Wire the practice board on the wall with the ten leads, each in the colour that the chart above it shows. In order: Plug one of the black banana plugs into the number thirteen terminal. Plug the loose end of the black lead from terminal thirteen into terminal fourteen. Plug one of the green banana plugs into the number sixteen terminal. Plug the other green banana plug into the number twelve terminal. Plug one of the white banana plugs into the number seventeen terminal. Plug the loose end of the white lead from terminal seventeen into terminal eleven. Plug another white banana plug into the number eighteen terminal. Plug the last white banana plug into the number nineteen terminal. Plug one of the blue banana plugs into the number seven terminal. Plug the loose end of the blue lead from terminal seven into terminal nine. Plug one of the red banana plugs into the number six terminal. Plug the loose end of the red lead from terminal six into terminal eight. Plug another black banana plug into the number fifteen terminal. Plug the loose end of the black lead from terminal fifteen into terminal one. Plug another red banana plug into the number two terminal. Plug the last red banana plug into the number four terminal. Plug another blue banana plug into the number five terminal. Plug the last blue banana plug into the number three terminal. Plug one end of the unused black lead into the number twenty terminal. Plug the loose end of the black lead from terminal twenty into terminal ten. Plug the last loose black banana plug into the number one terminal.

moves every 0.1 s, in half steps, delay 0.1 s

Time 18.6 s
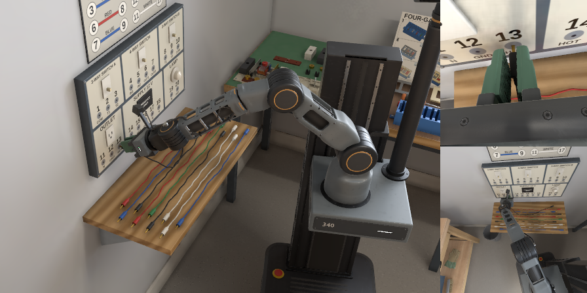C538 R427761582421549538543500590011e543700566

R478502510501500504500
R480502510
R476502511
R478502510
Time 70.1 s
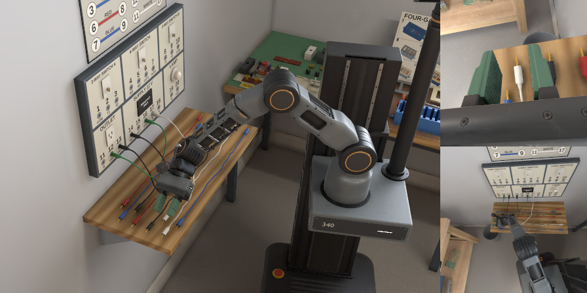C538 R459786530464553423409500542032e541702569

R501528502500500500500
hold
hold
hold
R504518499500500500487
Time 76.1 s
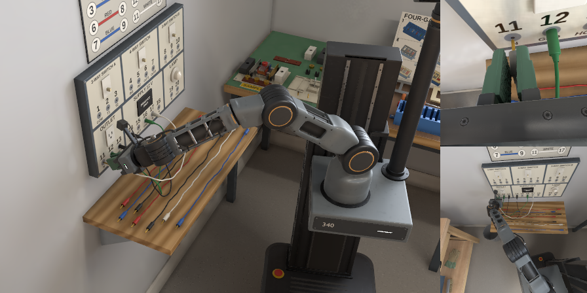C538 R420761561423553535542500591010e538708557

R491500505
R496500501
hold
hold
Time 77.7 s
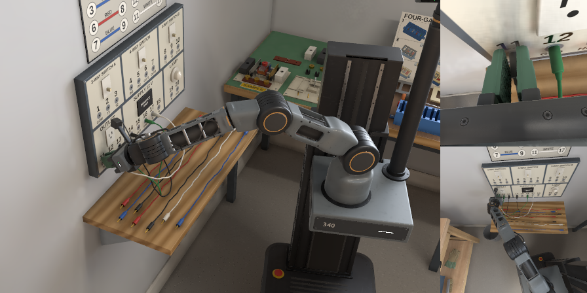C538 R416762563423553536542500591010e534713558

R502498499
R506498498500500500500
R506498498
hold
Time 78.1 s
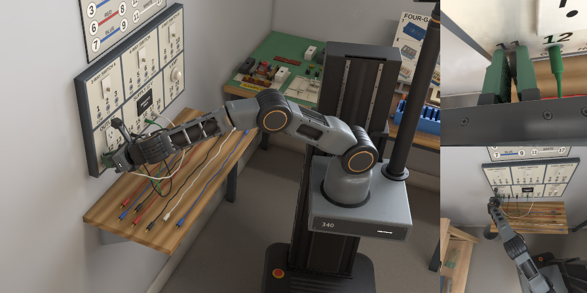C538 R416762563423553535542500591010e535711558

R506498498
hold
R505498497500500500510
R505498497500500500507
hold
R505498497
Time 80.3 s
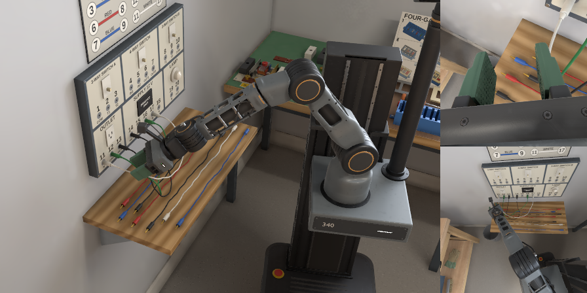C538 R440756545417555488481491598045e555689562

R535510470501464498500
R533514470501464498500
R534518472499464498500
R531524475497464497500
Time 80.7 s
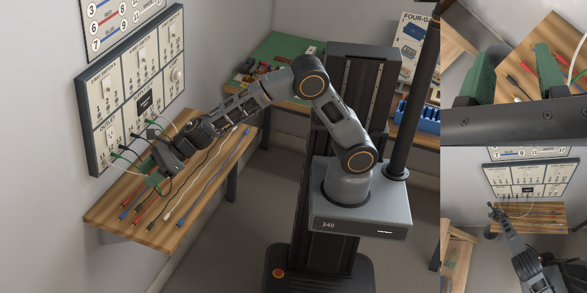C538 R447758539424557467455491589045e558687563

R525532479497464497500
R517540485497464497500
R510544491497464497500
R508546498495464497500
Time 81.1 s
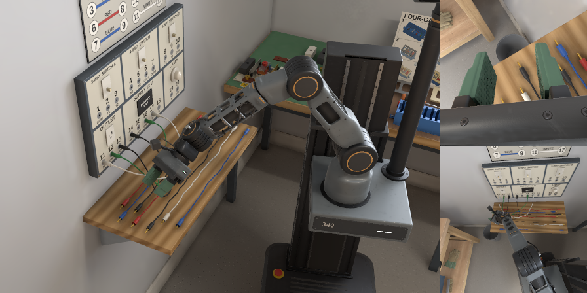C538 R452765535438557447432494573045e554689565

R509546504493464498500
R510544508491464498500
R512544515491466498500
R517550526491474498500
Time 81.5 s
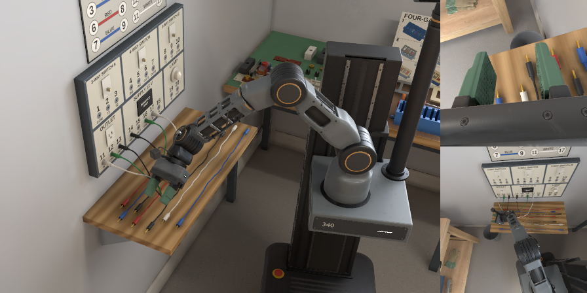C538 R454776536456555429414498552045e545697569

R523556537494484500500
R521550538498492501500
R515540531
R509522516
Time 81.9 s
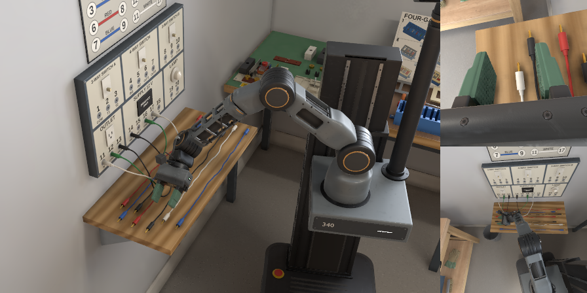C538 R458787543464553423409500542045e540704575

R503508505
R500500500
hold
R500504500500500500473
R502528501
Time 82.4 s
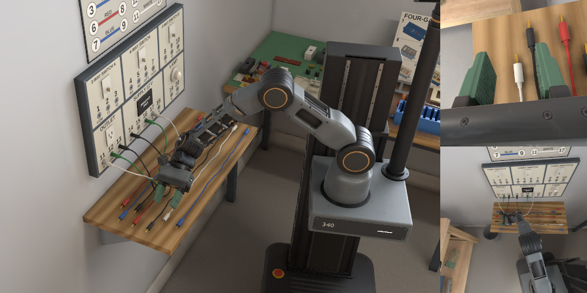C538 R459789545464553423409500542045e539705576

R502550501500502500500
R502550501
R502534499
R500522500
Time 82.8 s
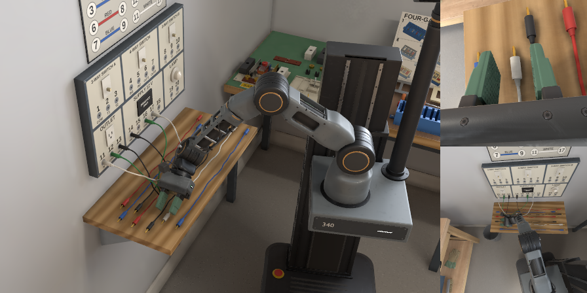C538 R459797545464553423410500543031e536710576

R500514500
R500506500
R500502500
hold
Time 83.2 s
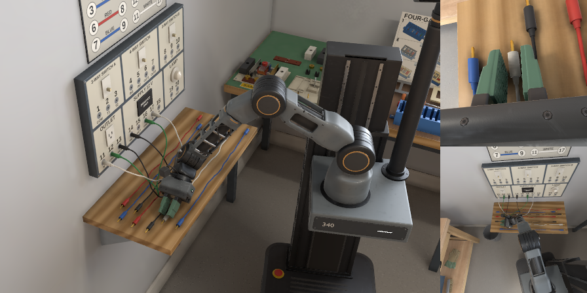C538 R459800545464553424410499543018e534712576

R500502500499500498482
hold
hold
R500502500500500500500
hold
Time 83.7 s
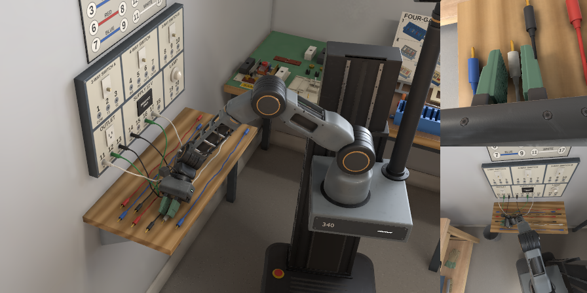C538 R459800545464553423410500543018e534712576

hold
hold
hold
R502476499
R506446500499502498500
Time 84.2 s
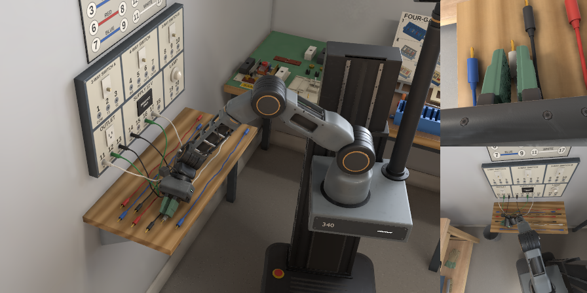C538 R459800545464553423410500543011e534712576

R526422503499512496500
R546416508498522494500
R557420518498528492500
R557432528496532493500
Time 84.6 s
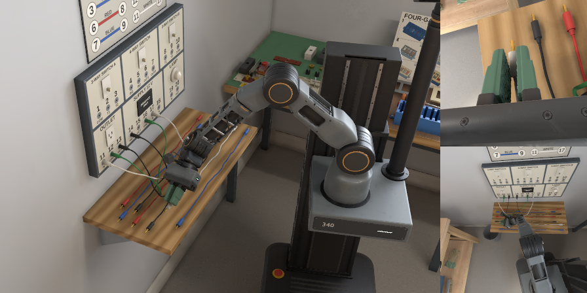C538 R463788546460553426413502549011e544699575

R550446540496536493500
R541454551498536494500
R533462560499534496500
R525468564497536497500
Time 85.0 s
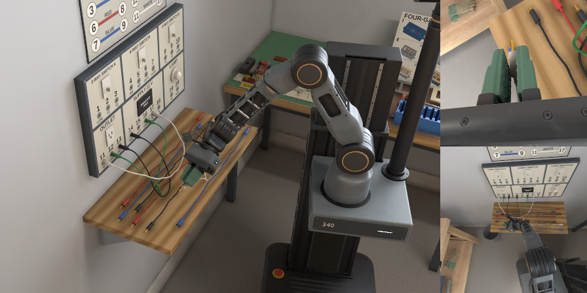C538 R476773554443554438430508571011e562685575

R524472564497536497500
R522474567498536499500
R519474570498536499500
R513476571496536499500
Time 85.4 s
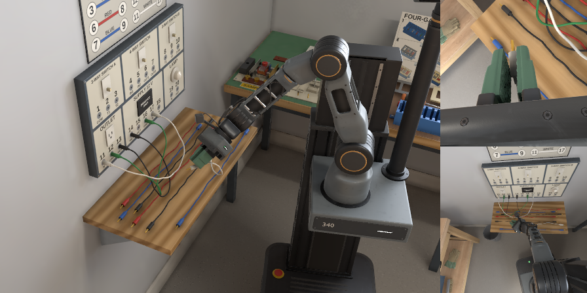C538 R482766569429554454452511587011e574679576

R507478571496536499500
R501482574496536499500
R494484578496536501500
R485486581496536501500
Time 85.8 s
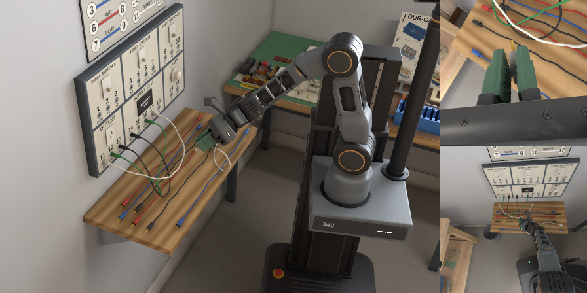C538 R484761585419553473478515596011e582677576

R474490581496536499500
R469494583494534500500
R463496587492534500500
R457496588492536502500
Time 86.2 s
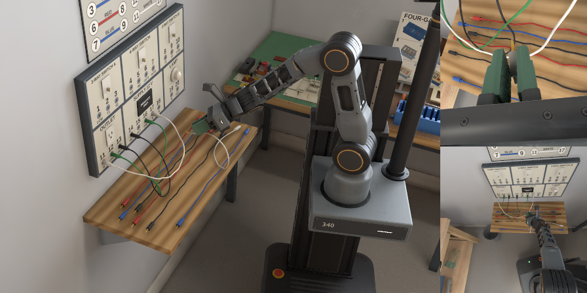C538 R479759603415552493504519598011e580677579

R454500589490536503500
R449504586490534503500
R442508584490532503500
R437512575490526503500
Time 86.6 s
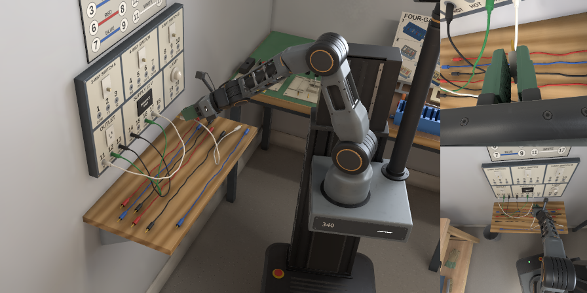C538 R470759623415551512529526592011e571681585

R445514556494516502500
R458512538
R476506519
hold
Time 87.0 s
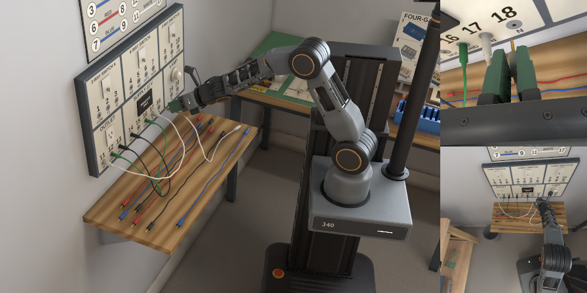C538 R458761636417551521540531586011e561688591

hold
hold
R500500500
hold
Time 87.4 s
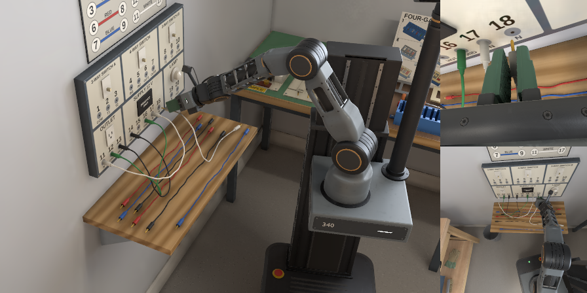C538 R457762636416551521540531586011e560689592

hold
R498500501
R494502502500502500500
R494504502
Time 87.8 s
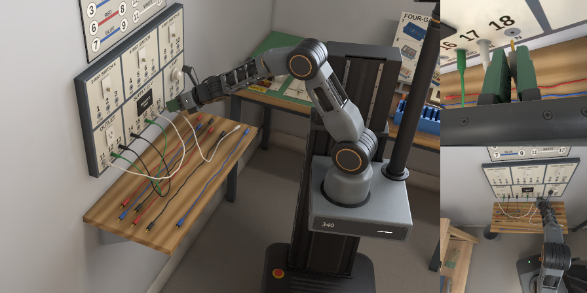C538 R457762636416551521540531586011e560689592

R494502502500502500500
R493500504
R491500505
R489502505
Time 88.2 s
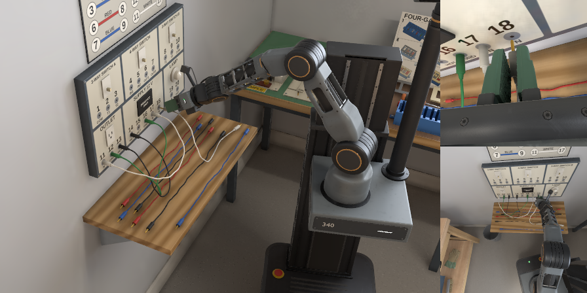C538 R456762637417551522541531586011e559690592

R487500506
R491500505
R494500502
hold
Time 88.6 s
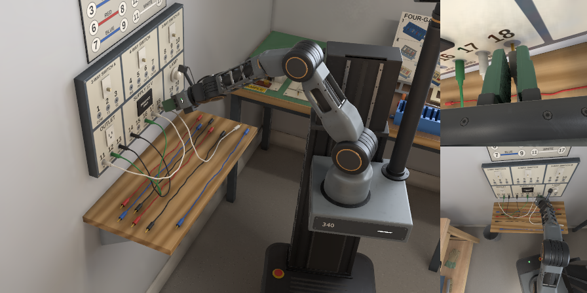C538 R454762638417551522541531586011e558691593

hold
hold
hold
R487500506
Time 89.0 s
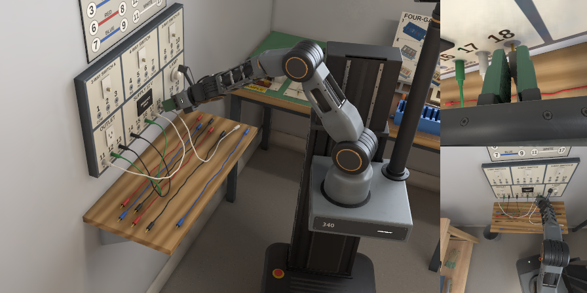C538 R454762638417551522541531586011e558691593

R480502510502500501500
R478502510
R478502510501502504500
R474502511
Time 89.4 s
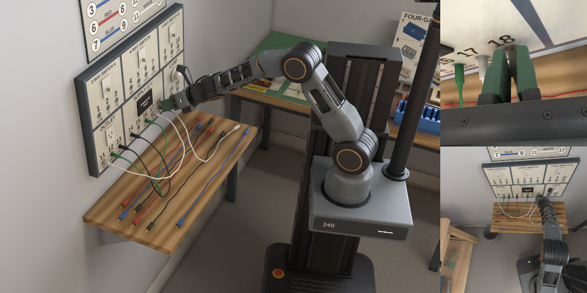C538 R452762639417551522541530586011e556693593

R473502514
R471502514
hold
hold
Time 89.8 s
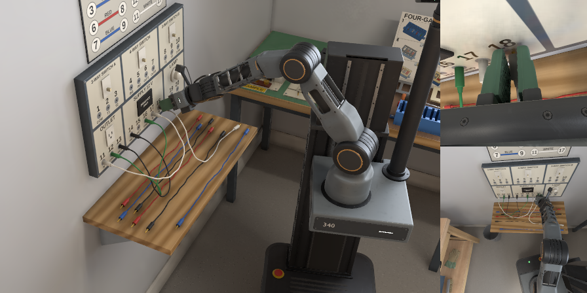C538 R451762639417551522541531586011e556693594

hold
R484500509
R491500505501502502500
R497498503500502500500
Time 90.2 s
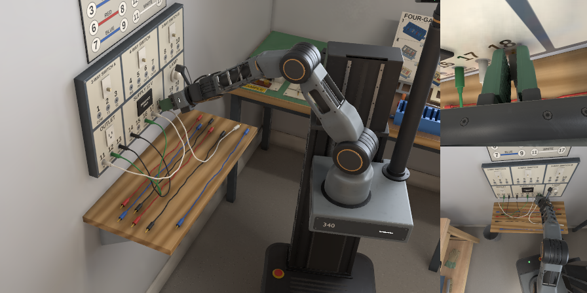C538 R451762639417551522541531586011e556693594

R501498502
R502498501
hold
hold
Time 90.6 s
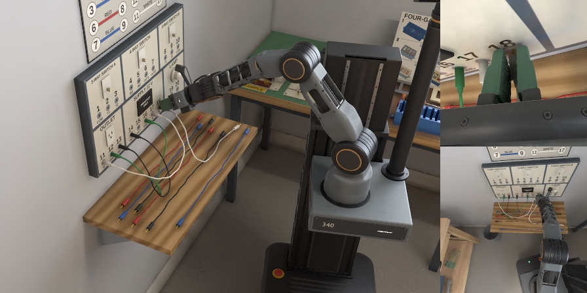C538 R451762639417551522541531586011e556693593

R501500502
R501500502500500500510
R500500500500500500508
hold
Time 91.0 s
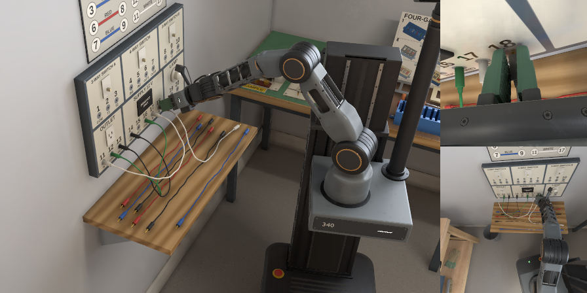C538 R451762639417551522541531586011e556693593

hold
hold
hold
R502500499
R511510493
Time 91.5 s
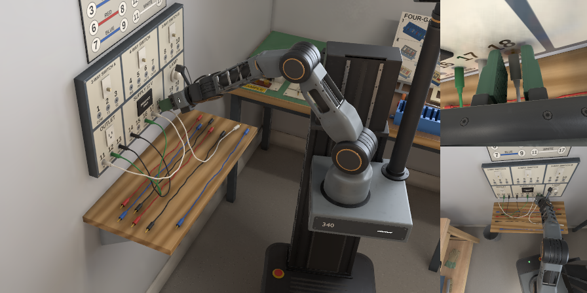C538 R451763639417551522541531586019e556693593

R521520484
R525524479
R525524479
R515514488
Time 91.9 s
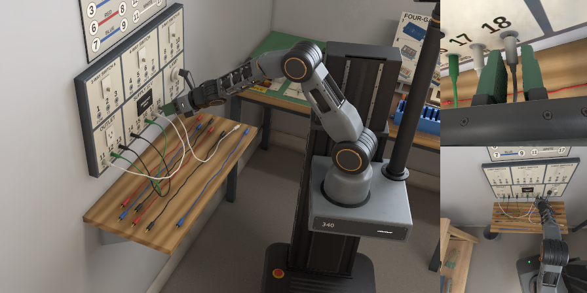C538 R455766636417551522541531586019e557692592

R505504495
R500500500500502500500
hold
R500500500
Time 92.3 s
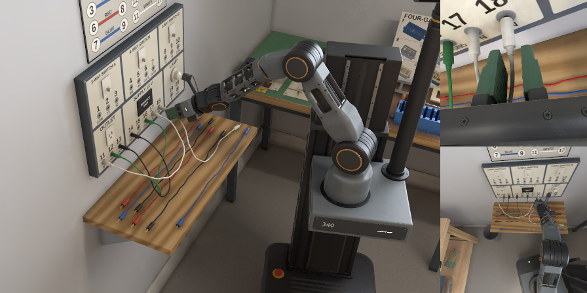C538 R457768634417551522542531585019e558691592

R500500500500500500481
hold
hold
hold
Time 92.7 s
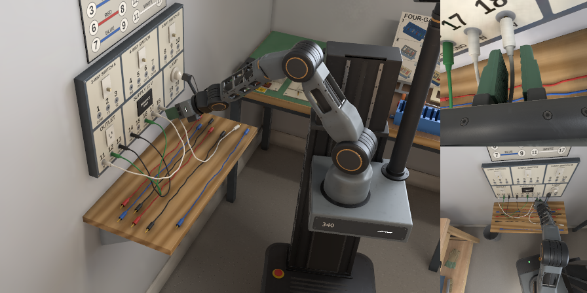C538 R457768634417551522542531585013e558691592

hold
hold
R498500501
R487502506
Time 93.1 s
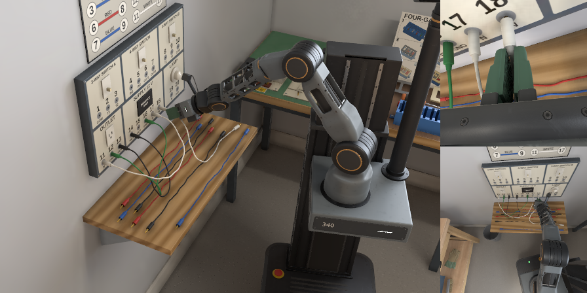C538 R457768634417551522542531585006e558691592

R476504511
R469506515
R468506513
R468506513
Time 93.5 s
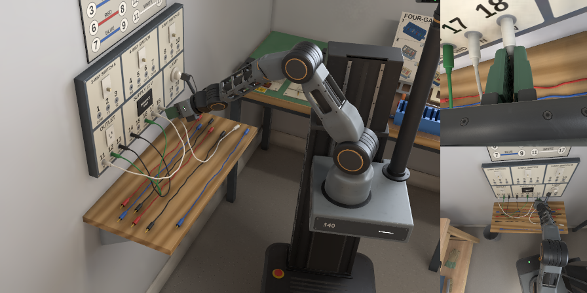C538 R456768635417551522542530586006e556692592

R466506513
hold
R493506504
hold
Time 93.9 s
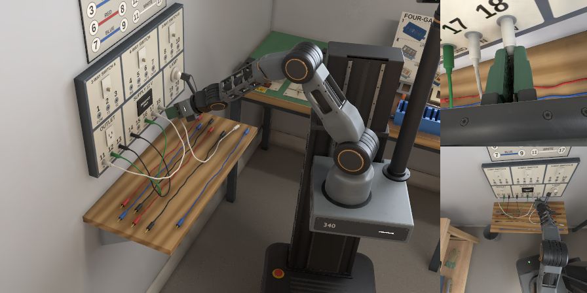C538 R456768635417551522542531586006e556692592

R493508504499500498500
hold
hold
R495506503
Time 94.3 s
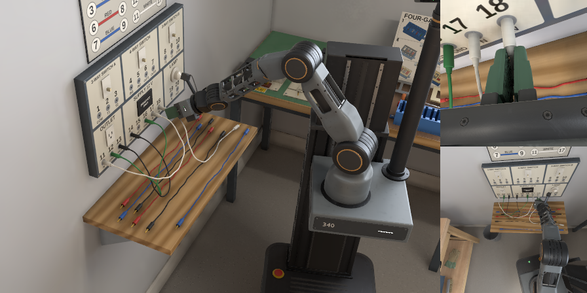C538 R456768635417551522541530586006e557692592

hold
R496504501
R498504499
R499504498499502498512
hold
